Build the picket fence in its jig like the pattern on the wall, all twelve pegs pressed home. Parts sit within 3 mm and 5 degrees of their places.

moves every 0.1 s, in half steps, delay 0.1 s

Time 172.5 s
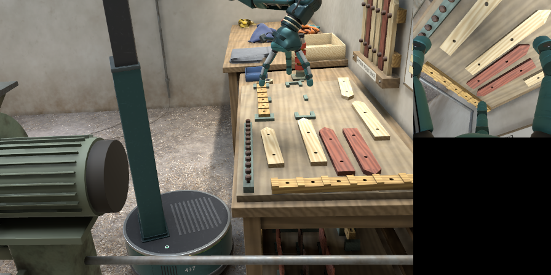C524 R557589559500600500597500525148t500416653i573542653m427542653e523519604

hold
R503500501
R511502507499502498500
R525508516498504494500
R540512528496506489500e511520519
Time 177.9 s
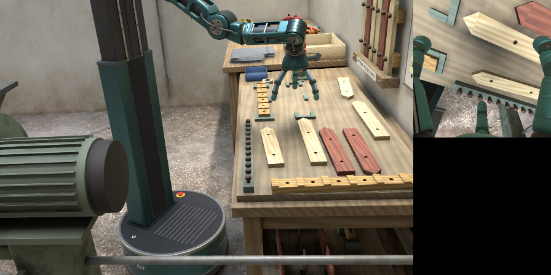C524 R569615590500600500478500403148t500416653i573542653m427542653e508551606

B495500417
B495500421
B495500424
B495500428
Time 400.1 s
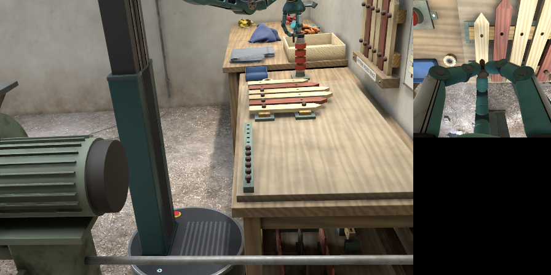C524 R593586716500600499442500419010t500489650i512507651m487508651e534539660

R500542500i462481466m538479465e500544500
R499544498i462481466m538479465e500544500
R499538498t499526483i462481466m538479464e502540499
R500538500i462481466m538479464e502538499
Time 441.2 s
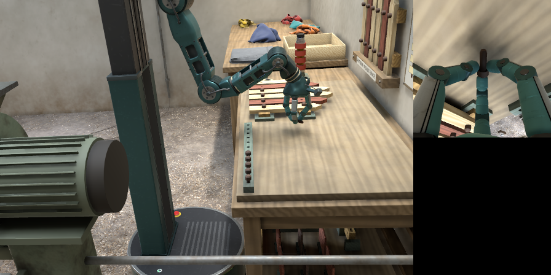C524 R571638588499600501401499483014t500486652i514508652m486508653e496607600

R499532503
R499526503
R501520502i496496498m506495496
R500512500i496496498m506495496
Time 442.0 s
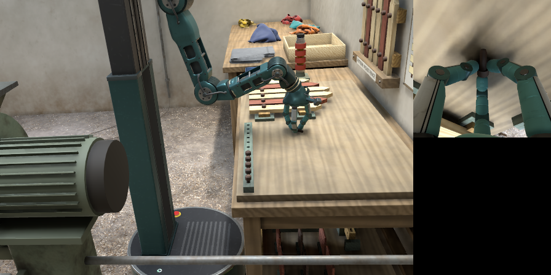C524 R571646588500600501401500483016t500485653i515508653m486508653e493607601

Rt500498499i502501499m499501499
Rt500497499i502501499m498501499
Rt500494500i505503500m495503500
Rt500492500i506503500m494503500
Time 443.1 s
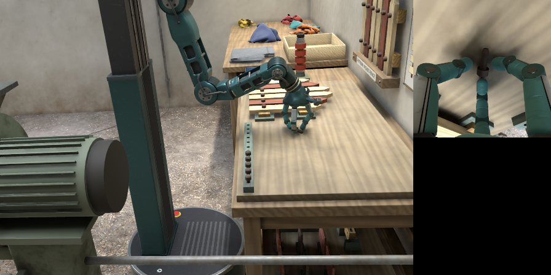C524 R571646588500600501401500483033t500475652i521512652m479512653e493607601

R500474500
R500454500
R498442501497498499500
R497444503489492500500
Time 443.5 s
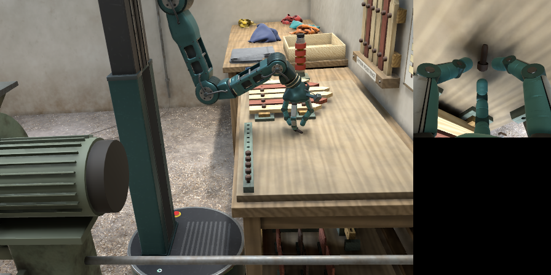C524 R570640588500600501401500483033t500475652i521512652m479512653e494607601

R495456508477484500500
R491468510465474498500
R487476511456466497500
R487484511454464498500
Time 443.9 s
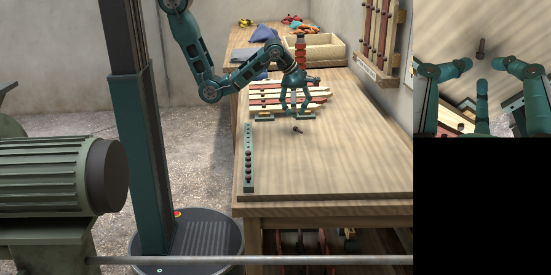C524 R569630589502599485404498472033t500475652i521512652m479512653e496607603

R486492509452462498500
R488498509452462497500
R491500510454462496500
R493502511454460496500
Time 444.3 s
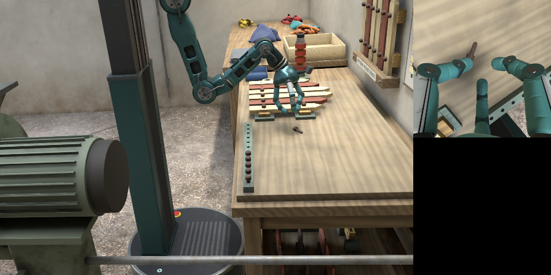C524 R567627590513587453415486449033t500475652i521512652m479512653e488609607

R493508511454460496500
R494528513457462494500
R495550515460464496500
R497554514468470495500
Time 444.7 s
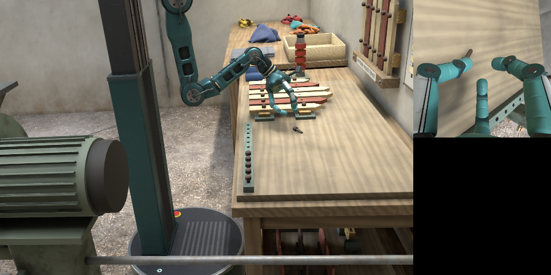C524 R566629592533567433432468434033t500475652i521512652m479512653e475610608

R498544511477478496500
R498526507489488498500
hold
hold
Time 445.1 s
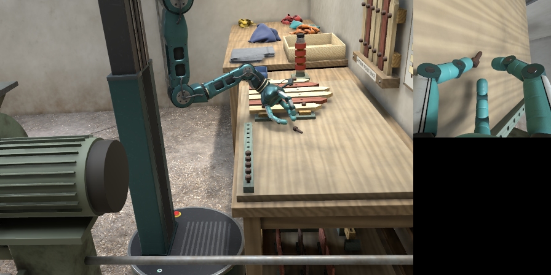C524 R566638595546553429442457430033t500475652i521512652m479512653e466610605

hold
R507514491500502500500
R514528480500504500500
R517526477
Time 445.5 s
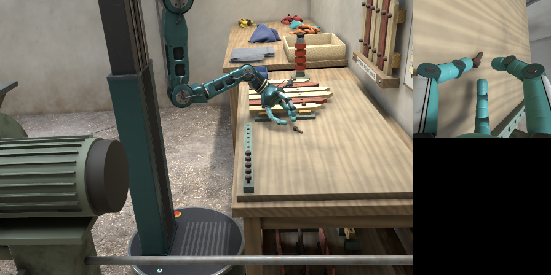C524 R567639594546553429442457431033t500475652i521512652m479512653e466610605

R516518479
R510512486
R505508490
hold
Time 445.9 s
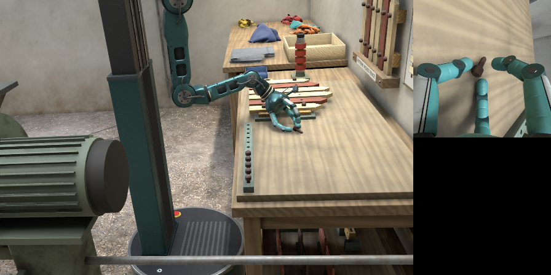C524 R570644590545553428441457431033t500475652i521512652m479512653e468610606

R501502497
hold
Rt500504500i496498500m504498500
hold
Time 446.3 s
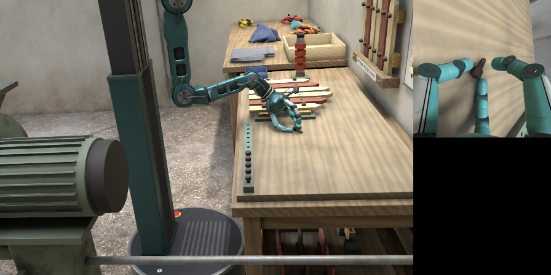C524 R570644589545553428441458431032t500476652i521512652m479512652e469610606

Rt500504500i496498500m504498500
Rt500504500i496498500m504497500
Rt500504500i496498500m504498500
Rt500501500i497499499m503498499
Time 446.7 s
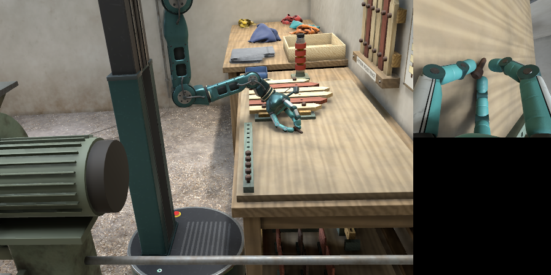C524 R570644589545553428441457431021t500481652i517510652m484510653e469610606

Rt500507497i491495496m510494495
Rt500512494i485492491m517490490
Rt500514492i485491490m518490489
Rt500515493i489494494
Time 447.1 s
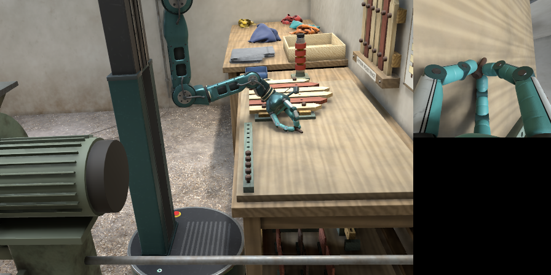C524 R570644589545553428441457431010t500483652i506503647m486508652e469610606

Ri495497497m517490490
Ri495497498
Rt500510496i500500501m512493494
R500494500m512492494
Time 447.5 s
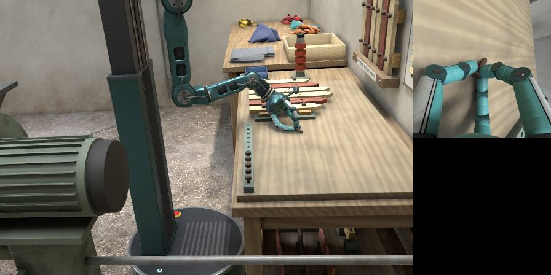C524 R570644589545553428441457431009t500483652i505503647m486508652e469610606

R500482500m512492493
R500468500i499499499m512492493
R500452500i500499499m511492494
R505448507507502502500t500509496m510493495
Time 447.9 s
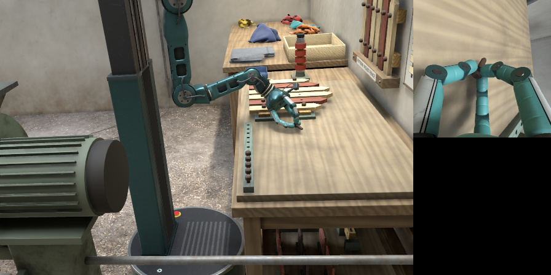C524 R570639589545553429441458431009t500483652i505503647m486508652e469610606

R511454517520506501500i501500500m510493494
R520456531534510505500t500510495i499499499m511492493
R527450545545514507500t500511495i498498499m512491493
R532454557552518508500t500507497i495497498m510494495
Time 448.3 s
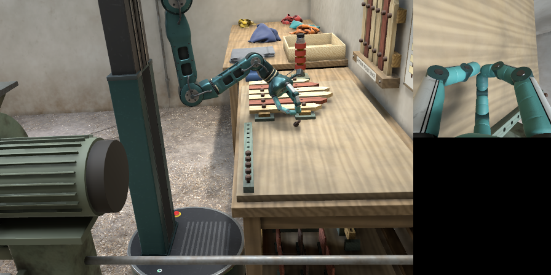C524 R573629594541566437439469427000t500490649i506503647m492504648e476610608

R532468563555518510500t500505498i494497497
R526482552544514509500t500493504i508505505m493504504
R512494527524506506500
R502500506507502502500
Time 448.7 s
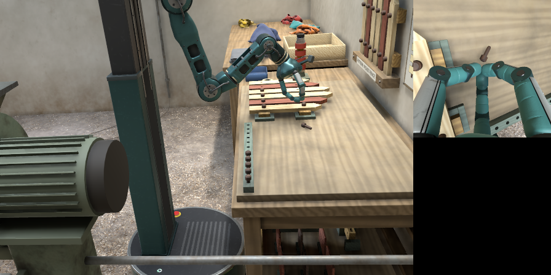C524 R578624606530587460432490428005t500488651i509505650m491505650e493608610

hold
hold
R500500500
hold
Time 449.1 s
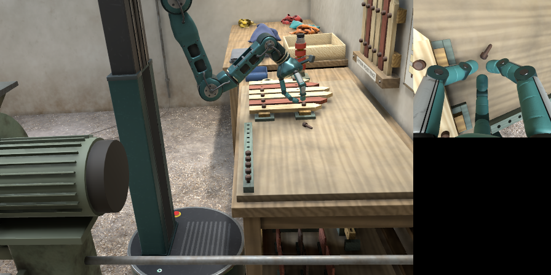C524 R578624607529587461431491428015t500484653i514508652m486508652e494607610

Rt500499500i501501500m499501500
R499512496494494502500t500493500i506503500m494503500
R498530488487484505500t500493500i506504500m494504500
R496542484481478505500
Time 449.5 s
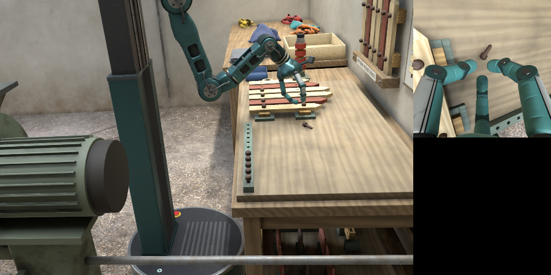C524 R578626606530586459434488426022t500480653i516510652m484509652e493607610

R496544484481476505500
R497542486481476505500
R496542484481478505500
R496530489486484503500
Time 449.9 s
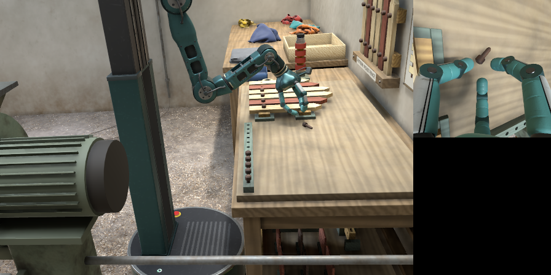C524 R578635602534581452448474419029t500477653i520512652m480511652e489609609

hold
hold
R506514493498498501500
R510528486
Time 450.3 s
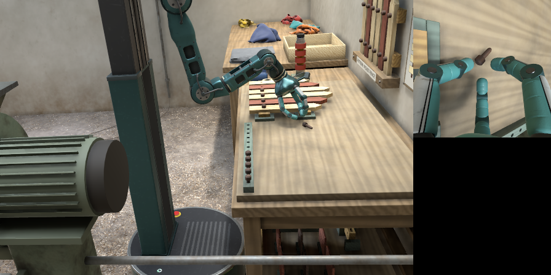C524 R577638601536579450453470417029t500477653i520512652m480511652e486609609

R511530483
R510524486
R507516491
R504510494t500503500i498499500m502499500
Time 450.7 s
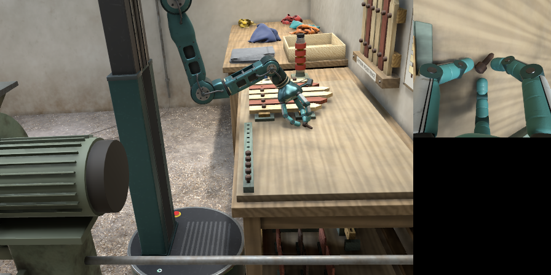C524 R579644598536579450454469417029t500477653i520512652m480511652e487609608

R503506497t500503499i497498499m503498499
R501506497t500506498i493496497m507496497
Rt500506498i492495497m508495497
hold
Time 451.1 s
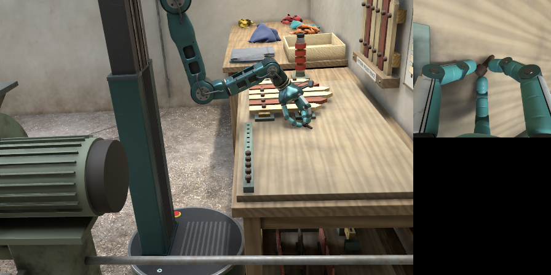C524 R580645597536579450454469417019t500482651i515509651m485509651e487609608

Rt500496502i503502502m496502502
R500498500t500496502m495503503
Rt500500501i500500501m500500501
Rt500504499i494497498m506496498
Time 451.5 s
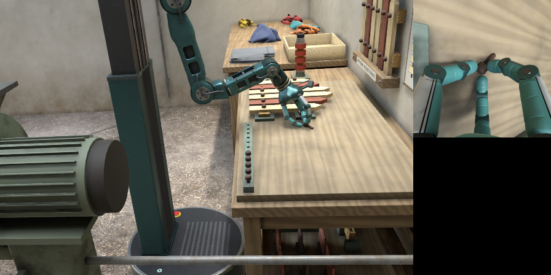C524 R580645597536579450454469417019t500483652i516509652m484509652e487609608

Rt500505498i493496497m508495496
Rt500505498i494496497m506496497
Rt500502499i497498499m503498499
Ri499499500m500500501
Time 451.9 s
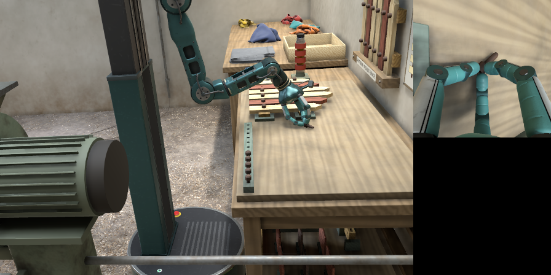C524 R580645597536579450454469417007t500487650i511506650m490506649e487609608

Rt500499501
Rt500500501
Rm501499499
Rt500501500i498499500
Ri499499500m501500500
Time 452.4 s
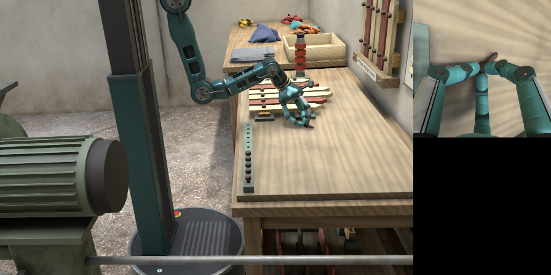C524 R580645597536579450454469417008t500487651i511506650m490506650e487609608

Rt500499500i500500499m500500501
Ri501501500m499501501
Rt500498500i502501500m498501500
Rt500497500i502501500m497502500
Rt500496500i503502500m496502500
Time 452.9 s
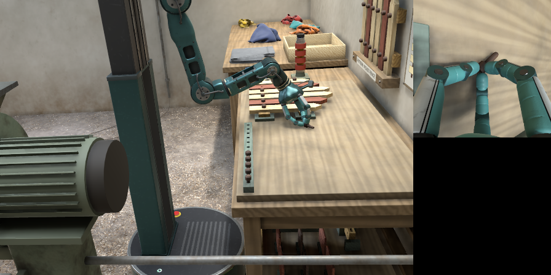C524 R580645597536579450454469417010t500486651i512507650m490506650e487609608

Rt500494501i506504501m494504501
Rt500495501i506504502m494504502
Rt500495502
Rt500495501m497502501
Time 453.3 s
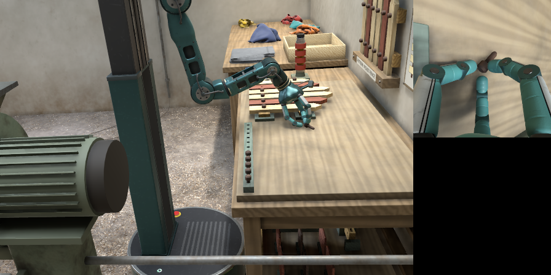C524 R580645597536579450454469417021t500481651i517510651m484509651e487609608

R500500500t500494502
R500496500
R499496503494498496500t500494502
R498496505485498488500
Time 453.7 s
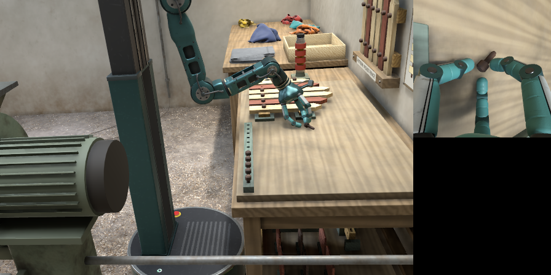C524 R580644597536578450453469417028t500477653i519511652m481511652e487609608

R496496506479496482500t500499500
R494496507476496481500
R496496506482496485500t500502499
R499498503491498493500t500502499
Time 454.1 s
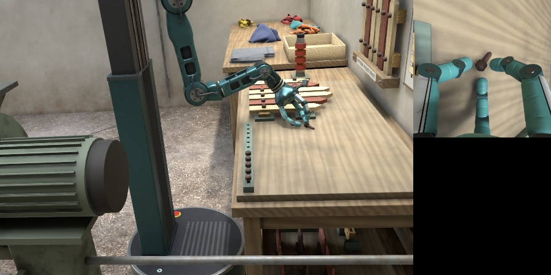C524 R579643598547565440451462421029t500475653i519511652m481511652e480610608

hold
Rt500501500
hold
R503502497500502500500
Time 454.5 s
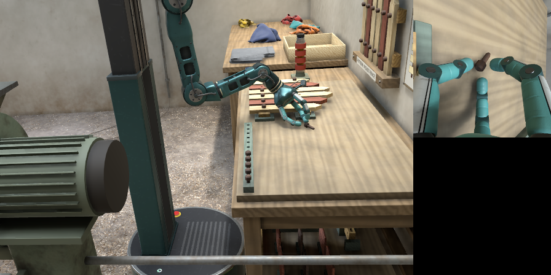C524 R579643598548563439451461422028t500477652i519511652m481511652e479610608

R507508491500504500500
R510512488500504500500t500501500i499499500m501499500
R508510488t500504499i495497498m506497498
R505506492t500501500i499500500m501499500
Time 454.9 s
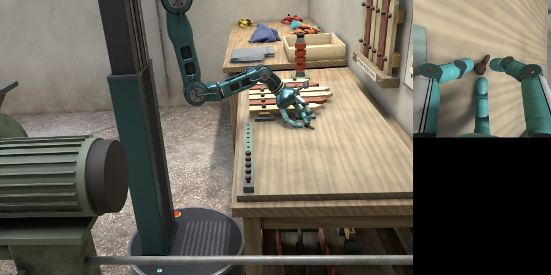C524 R581644596547563438449461423027t500478652i518511652m481511652e480610608

R501506497t500503499i496498498m504498498
Rt500505498i494496497m506496497
R500506500t500498501i502501501m498501501
Rt500496502
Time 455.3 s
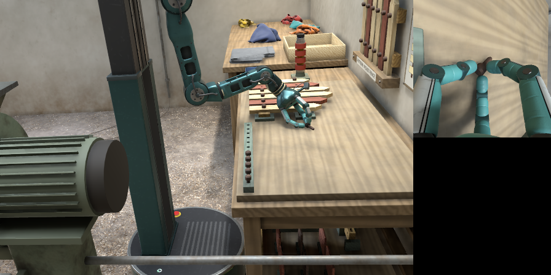C524 R581645596547563438449461423015t500483650i513508650m487508650e481610608

Rt500494503
Rt500497503i500500501m499500502
Rt500501502i495497501m502499502
R500504500t500502501i496498500m503498501
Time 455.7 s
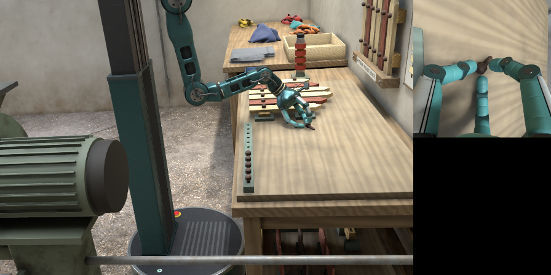C524 R581645596547563438449461423020t500483652i517510652m484509652e481610608

Rt500504501i495497500m504498500
Rt500504501i495497500m504498500
Rt500501499i497498498m504498498
Rt500504498i493496496m508496496
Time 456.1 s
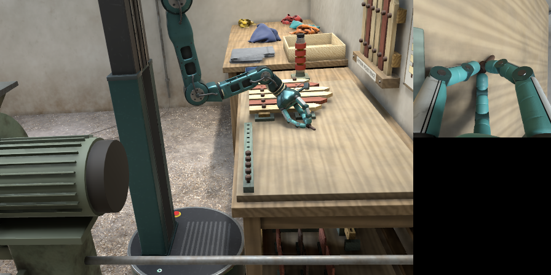C524 R581645596547563438449461423009t500488653i512507653m489507653e481610608

hold
Rt500502499m504497498
Rt500501500m503498499
Rt500501499i495497498
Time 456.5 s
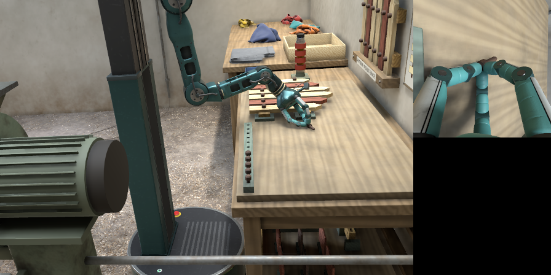C524 R581645596547563438449461423002t500490651i510506651m493504650e481610608

hold
hold
hold
R500500500
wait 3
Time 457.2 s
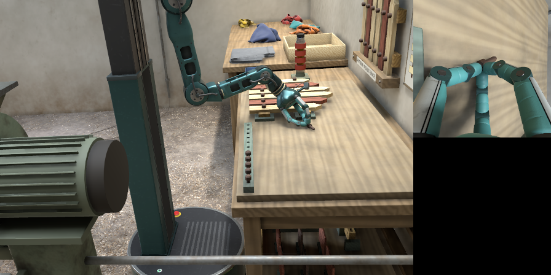C524 R581645596547563438449461423001t500490650i509505651m494504650e481610608

hold
R499496503m502499499
R500490504502502499500t500496501i501500499m497502500
R503488501510512503500t500490502i508504501m490506502
R506488498518522508500t500488502i512507502m487507502
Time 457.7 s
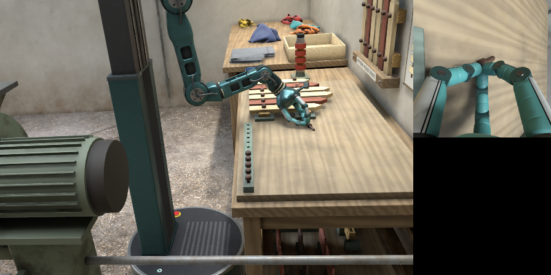C524 R581644596546563438449462423002t500489651i508505651m493504650e480610608

R509490497521526511500t500491501
R509494497521526511500
R509494497523526511500
R509492497523526511500
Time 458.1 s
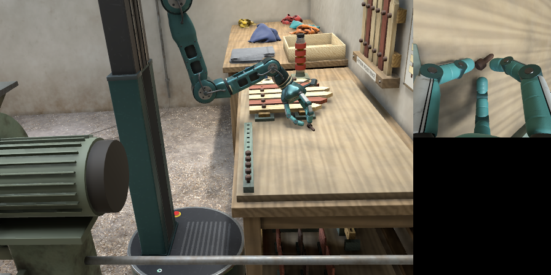C524 R582642596531575441438468428027t500478652i519511652m481511652e489608609

R509492497523526511500
R507492495521526509500
R506496498513516506500
R502498499
